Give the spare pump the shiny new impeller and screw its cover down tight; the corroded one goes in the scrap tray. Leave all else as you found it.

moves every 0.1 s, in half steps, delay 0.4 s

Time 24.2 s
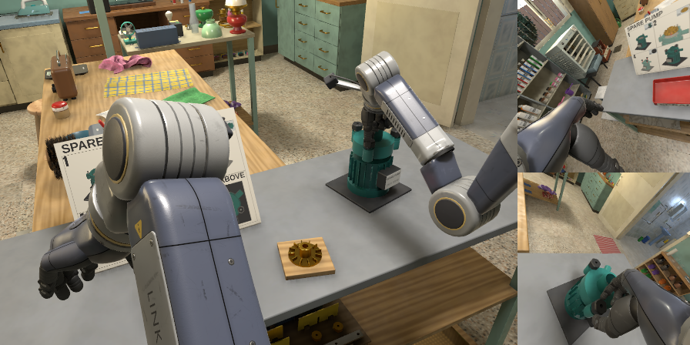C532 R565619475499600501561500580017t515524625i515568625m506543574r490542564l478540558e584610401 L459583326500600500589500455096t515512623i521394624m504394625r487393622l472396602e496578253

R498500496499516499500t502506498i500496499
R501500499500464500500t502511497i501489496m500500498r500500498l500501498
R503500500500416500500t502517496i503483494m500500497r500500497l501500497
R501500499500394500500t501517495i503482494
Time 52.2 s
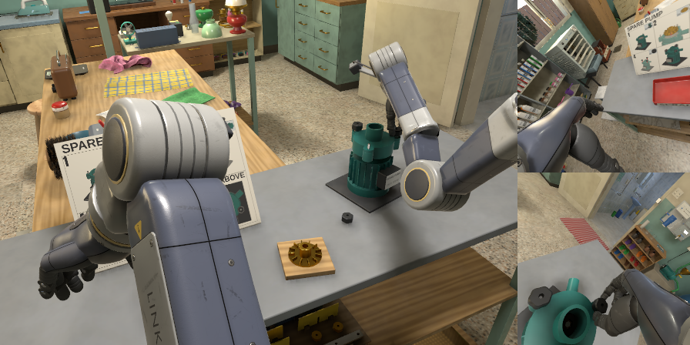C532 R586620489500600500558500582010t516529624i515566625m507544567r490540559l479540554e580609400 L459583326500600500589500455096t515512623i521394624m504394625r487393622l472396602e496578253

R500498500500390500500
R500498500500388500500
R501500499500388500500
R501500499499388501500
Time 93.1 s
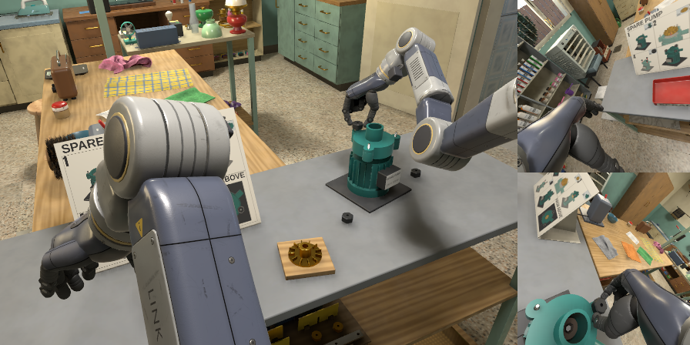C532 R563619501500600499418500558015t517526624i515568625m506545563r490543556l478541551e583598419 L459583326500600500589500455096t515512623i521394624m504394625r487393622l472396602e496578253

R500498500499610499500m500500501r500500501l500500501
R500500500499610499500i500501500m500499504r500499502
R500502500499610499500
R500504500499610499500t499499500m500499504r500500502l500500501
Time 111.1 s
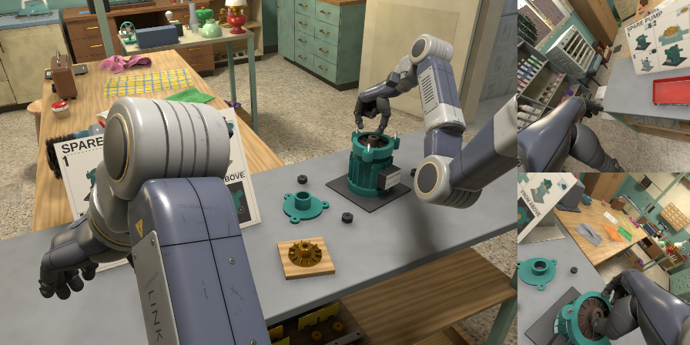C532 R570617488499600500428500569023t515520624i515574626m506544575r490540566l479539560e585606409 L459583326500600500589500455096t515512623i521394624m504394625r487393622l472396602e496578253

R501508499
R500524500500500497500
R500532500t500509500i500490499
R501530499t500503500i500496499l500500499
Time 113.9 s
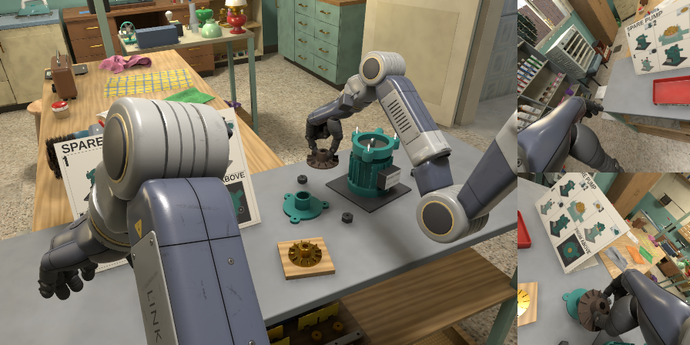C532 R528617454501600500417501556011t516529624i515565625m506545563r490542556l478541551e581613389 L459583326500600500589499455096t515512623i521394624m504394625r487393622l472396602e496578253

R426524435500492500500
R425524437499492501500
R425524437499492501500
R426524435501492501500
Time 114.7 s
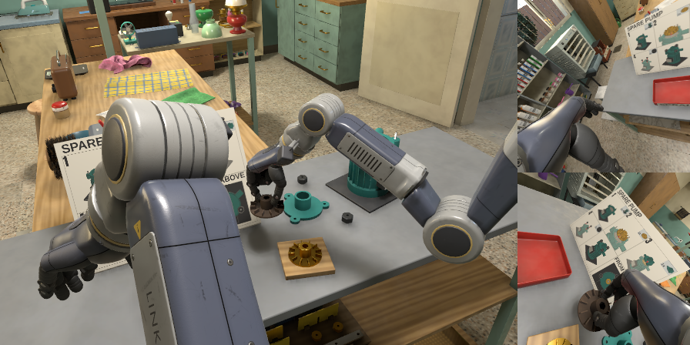C532 R495629426501600500411501545011t516529624i515565625m506545563r490542556l478541551e578613381 L459583326500600500589500455096t515512623i521394624m504394625r487393622l472396602e496578253

R425524437501492501500
R428522436501492501500
R429522438499492501500
R438520446499492501500
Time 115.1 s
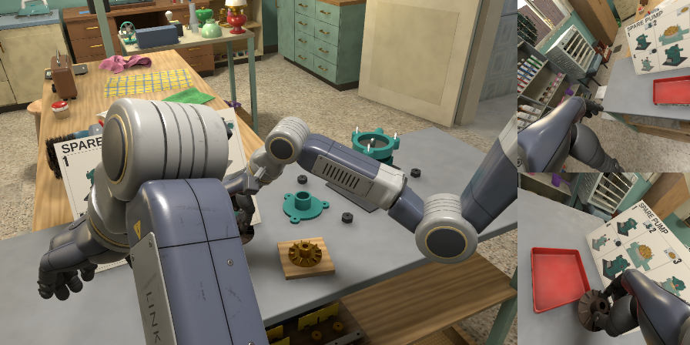C532 R478635412501600500408501539011t516529624i515565625m506545563r490543556l478541551e571610380 L459583326500600500589500455096t515512623i521394624m504394625r487393622l472396602e496578253

R452514460500494503500
R473506477
R491500492
hold
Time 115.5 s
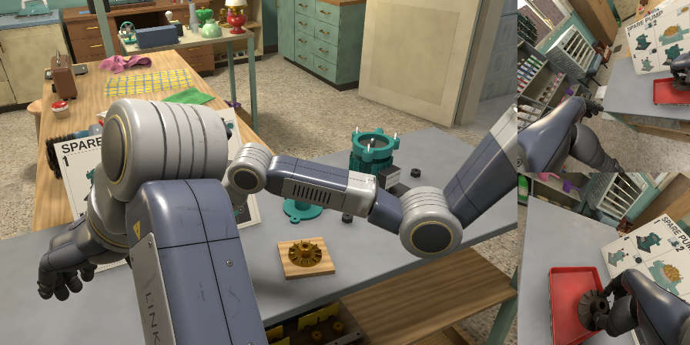C532 R462641399501600500406501533011t515529624i517565625m506545563r490543556l478542551e562604378 L458583326500600500589500455096t515512623i521394624m504394625r487393622l472396602e496578253

R504496501
hold
Rt503518494
hold
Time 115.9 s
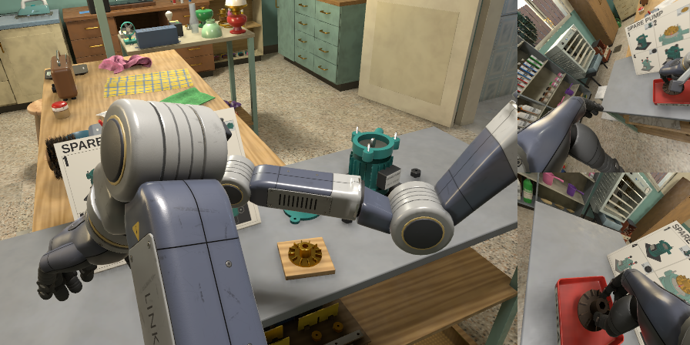C532 R458642396500600500405500532011t514529624i517565625m506545563r490543556l478542551e560602377 L459583326500600500589500455096t515512623i521394624m504394625r487393622l472396602e496578253

R504496504
hold
hold
hold
R503518500
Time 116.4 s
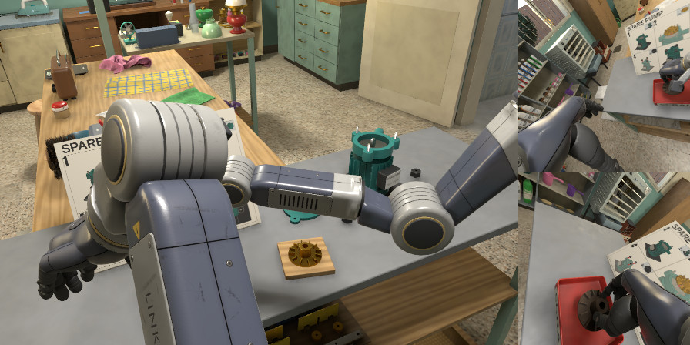C532 R458642396500600500405500532011t516529624i517565625m506545563r490543556l478542551e560602377 L458583326501600500589500455096t515512623i521394624m504394625r487393622l472396602e496578253

R503540503
R503554503
R503554503500500500500
R504544501
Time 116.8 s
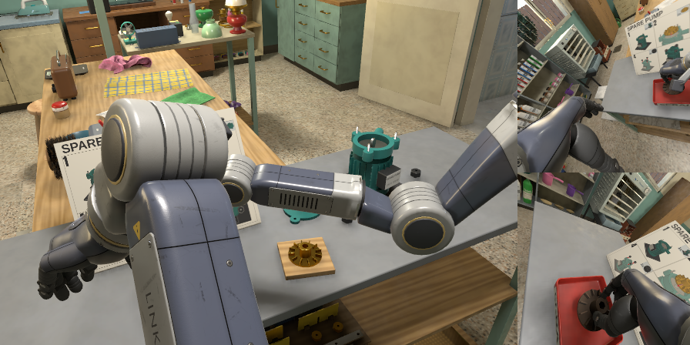C532 R458642396500600500405500532011t516529624i517565625m506545563r490543556l478542551e560602377 L459583326500600500589500455096t515512623i521394624m504394625r487393622l472396602e496578253

R503528500t501514497i501485495
R503512500500498500500t500505499i500495499
R501500501500496500500t500499500i500501500
Rt500499499i501503500
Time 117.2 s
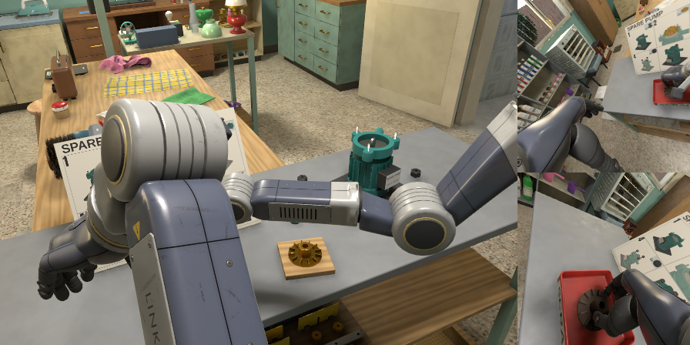C532 R458654396501600500405501532011t516529624i517565625m506545563r490543556l478542551e561603378 L458583326500600500589500455096t515512623i521394624m504394625r487393622l472396602e496578253

Rt500498499i501504500
Rt500497500i500504500
Rt500494500i499506500m500499505r500498503l501498502
Rt500495501m500498507r500499503l500499503
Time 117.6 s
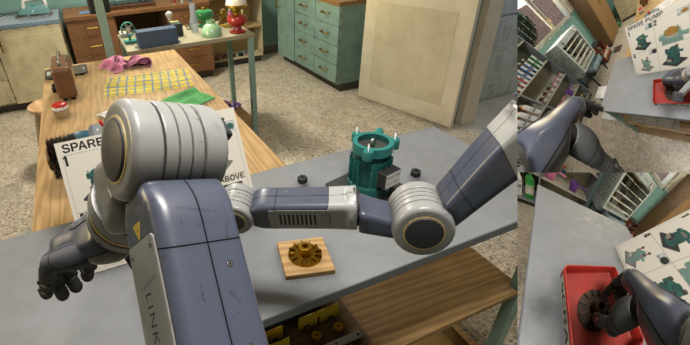C532 R458657396501600500405501530014t516527624i517566625m506545563r490543556l478542551e560603378 L459583326500600500589500455096t515512623i521394624m504394625r487393622l472396602e496578253

Ri499503500m500498507r500498506l500499504
R506488500i499501500m500500506l500499503
R510472501499502501500m500500505l501497504
R529464511499510501500r500500502l501498503
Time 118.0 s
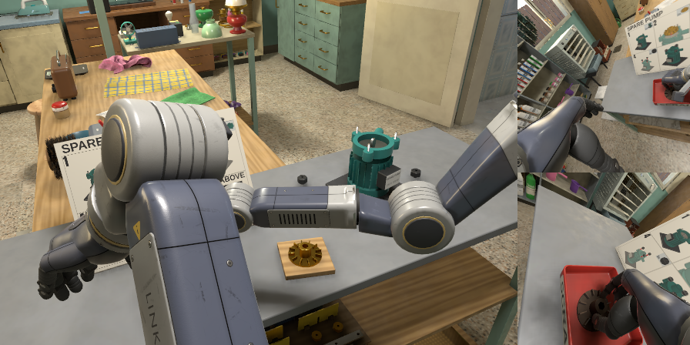C532 R458657397501600500405501530020t516522624i517572625m506544565r490542557l478541552e560603378 L459583326500600500589500455096t515512623i521394624m504394625r487393622l472396602e496578253

R560470521500522500500r500500502l501500504
R583482529501532499500r500500502l501500502
R590488533500534500500r500500502
R590492533500534500500l500500501
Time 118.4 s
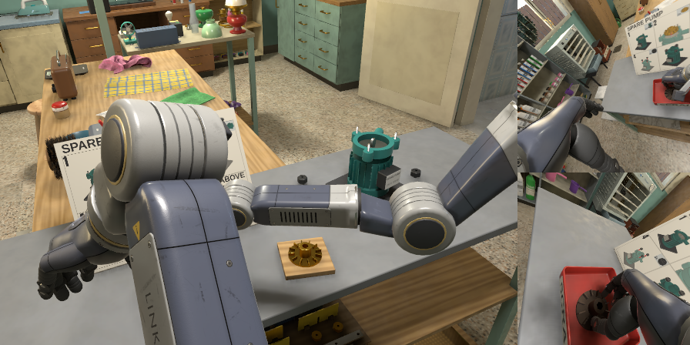C532 R459653397500600499405500532023t515520624i516573625m506543573r490541562l478539557e563605378 L458583326501600500589499455096t515512623i521394624m504394625r487393622l472396602e496578253

R588494532501536499500r500500501
R588494532500536497500
R590494533499536499500
R590494533500536500500
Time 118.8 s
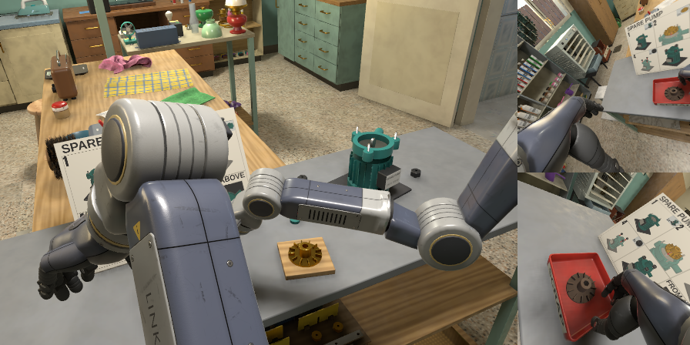C532 R476649403500600500415500552023t515520624i515573625m506543574r490541565l479539559e577613375 L459583326501600500589500455096t515512623i521394624m504394625r487393622l472396602e496578253

R590494533501534499500
R588494532500534497500
R587496533499536499500
R577496529500530500500
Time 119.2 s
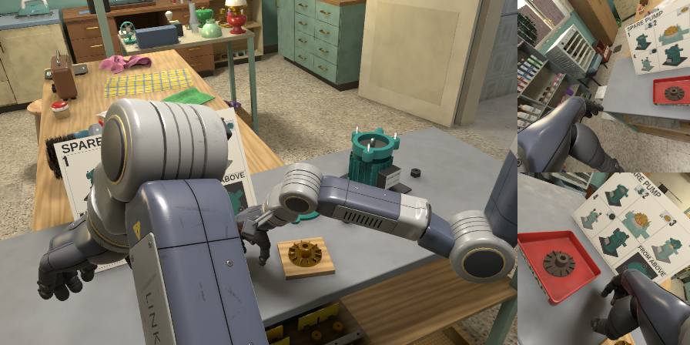C532 R495648410500600500432500573023t515520624i515573625m506543574r490541566l479539560e589617374 L459583326501600500589499455096t515512623i521394624m504394625r487393622l472396602e496578253

R558496523501522499500
R537498513500514497500
hold
R504500501500502500500
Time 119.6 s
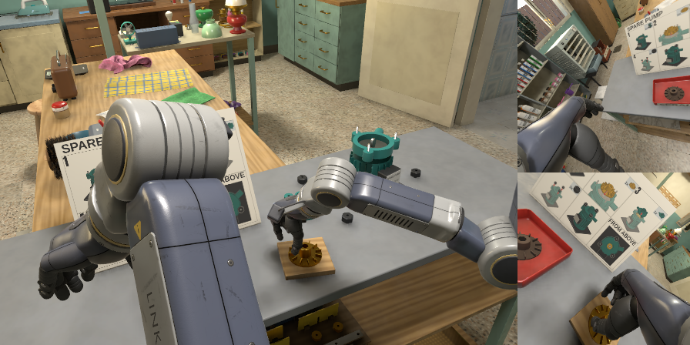C532 R514647417500600500453500588023t515520624i515573625m506543574r490541566l479539560e600619373 L459583326501600500589499455096t515512623i521394624m504394625r487393622l472396602e496578253

hold
hold
R500508503
R497518506
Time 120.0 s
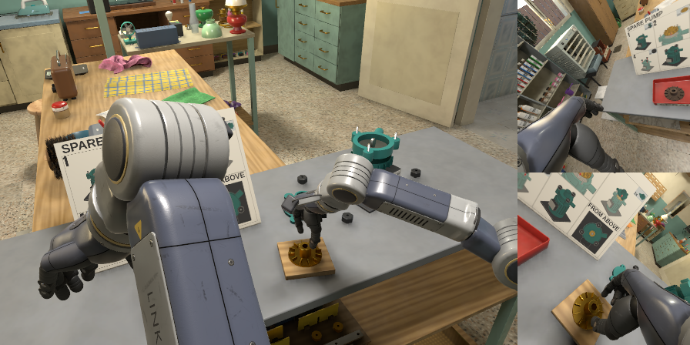C532 R520646419500600500461500592023t515520624i515573625m506543574r490541566l479539560e602619372 L459583326500600500589500455096t515512623i521394624m504394625r487393622l472396602e496578253

R499528504
R501530501t500505500i500496500
R503526500t500512500i500489500
R503520500t500505499i500495499l500500499
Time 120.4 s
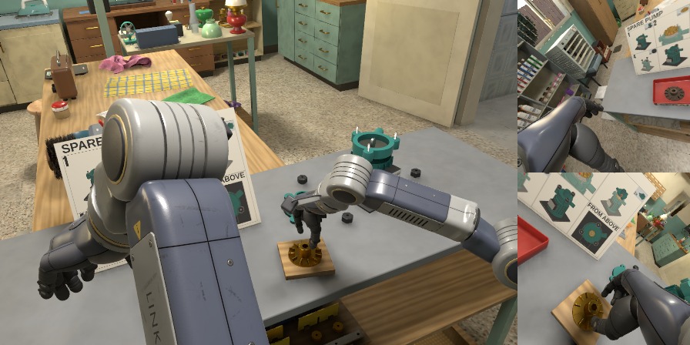C532 R520648420500600500461500592023t515520624i515573625m506543574r490541566l479539560e602619372 L459583326500600500589500455096t515512623i521394624m504394625r487393622l472396602e496578253

Rt500502500i500498500
Rt500503499i500497499
Rt501512498i501488498m500500498r500500499l500500498
Rt501520494i502481494m500500497r500500497l501500497
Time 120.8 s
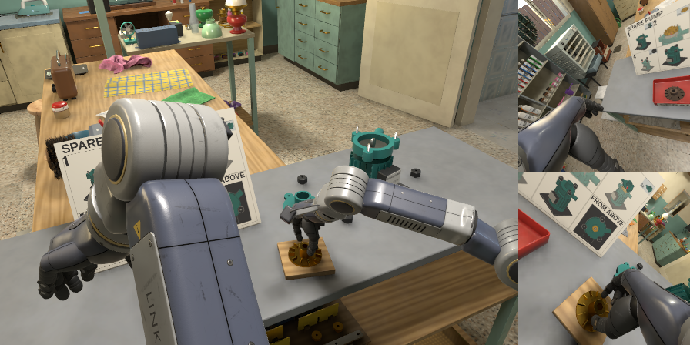C532 R520654420500600500461500592013t515527625i515567626m506543574r490541566l479539560e604619372 L459583326500600500589500455096t515512623i521394624m504394625r487393622l472396602e496578253

R501496501t502522493i503479493m500500497
R501480501m500500497r500500497l501501497
R506462506m500500497r500500497
R516452518500496500500m500500497l500501498
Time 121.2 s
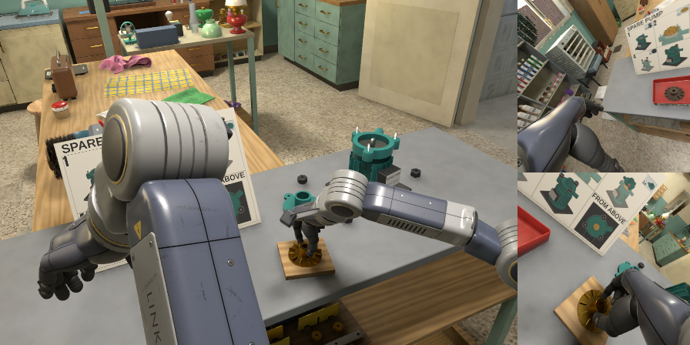C532 R519654420500600500461500592011t515528624i515565625m507543573r490541565l478539558e604619372 L459583326500600500589500455096t515512623i521394624m504394625r487393622l472396602e496578253

R528446532500494500500m500500497r500500497l500500498
R538442550500490500500
R548440563500488500500m500500497r500501497l500501498
R551440568500488500500
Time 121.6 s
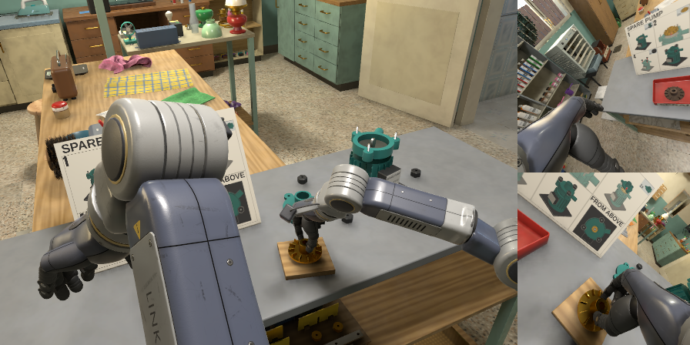C532 R520650421500600500460500592010t515529624i515565625m507543569r490541561l479540555e603619372 L459583326501600500589499455096t515512623i521394624m504394625r487393622l472396602e496578253

R552440570500488500500m500500497r500501498l500501498
R552440570500486500500
R554440568500486500500m500501498r499501498l500501499e451492519
R554440568501488501500
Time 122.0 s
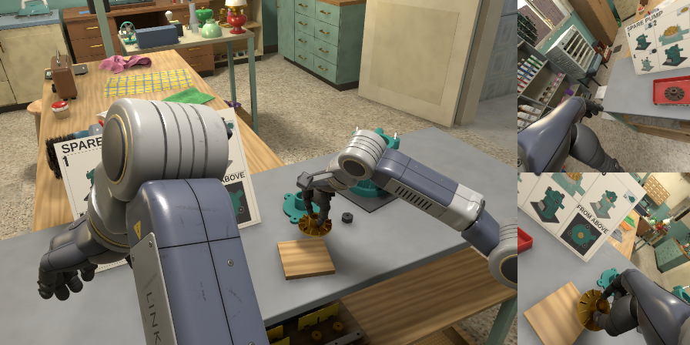C532 R529637432500600500453500589010t515529624i515565625m507543566r490541558l479540553e601619373 L459583326500600500589500455096t515512623i521394624m504394625r487393622l472396602e496578253

R552440567501488501500
R554442571501488499500
R554446571501486499500
R557452574500486500500
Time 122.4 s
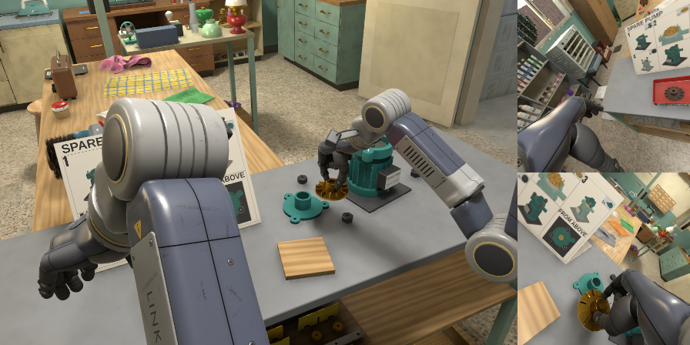C532 R540625447500600499445500584010t515529624i515565625m507544563r490542556l478541551e592618378 L459583326500600500589500455096t515512623i521394624m504394625r487393622l472396602e496578253

R560460577500486500500
R561472578501486499500
R563484579501484499500
R563498579500484500500
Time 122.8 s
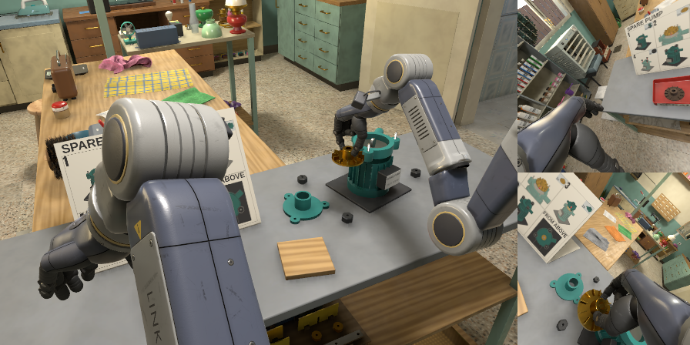C532 R551613463500600500437500578010t516529624i515565625m507544563r490542556l478542551e581612392 L459583326500600500589500455096t515512623i521394624m504394625r487393622l472396602e496578253

R555510572500486500500
R536526546
R516534518503498500500
R503524500t500520494m500501500r500501500
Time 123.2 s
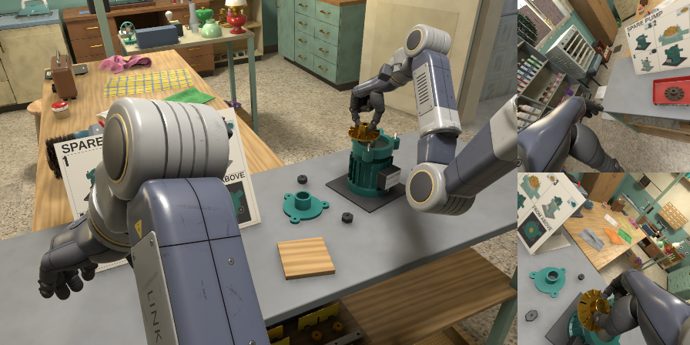C532 R564608480500600500428501570010t516529624i515565625m507544563r490542556l478542551e579604409 L459583326500600500589500455096t515512623i521394624m504394625r487393622l472396602e496578253

hold
hold
R501496499
hold
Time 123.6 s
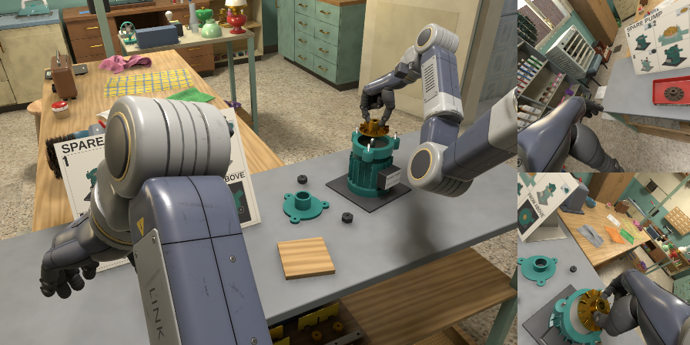C532 R571614489500600500425500566010t516529624i515565625m507544563r490542556l478542551e582604411 L459583326500600500589500455096t515512623i521394624m504394625r487393622l472396602e496578253

R503498497499498501500
R503500494
R503504494
R503506497
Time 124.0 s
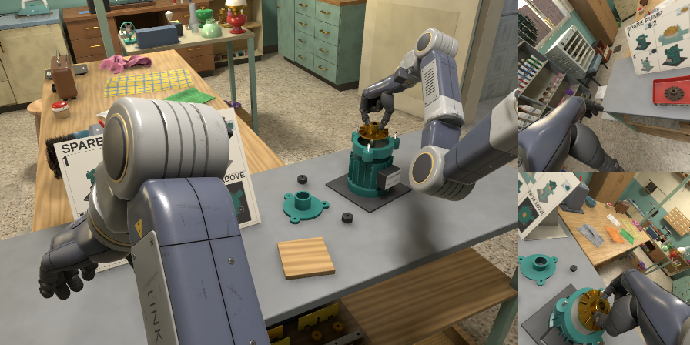C532 R571615489500600500425500566011t515529624i515565625m507545563r490543556l478542551e582604411 L459583326500600500589500455096t515512623i521394624m504394625r487393622l472396602e496578253

R501508499
R501508499
R500508497
R500508497
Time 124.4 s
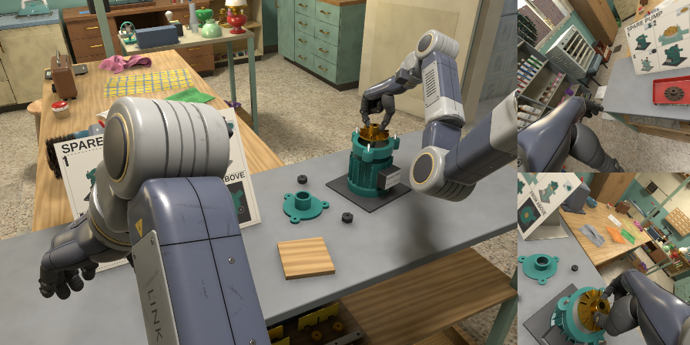C532 R571616488500600500424500566011t515529624i515565625m507545563r490543556l478542551e583604410 L459583326500600500589500455096t515512623i521394624m504394625r487393622l472396602e496578253

R501508499
R503508497
R503508497
R501508499
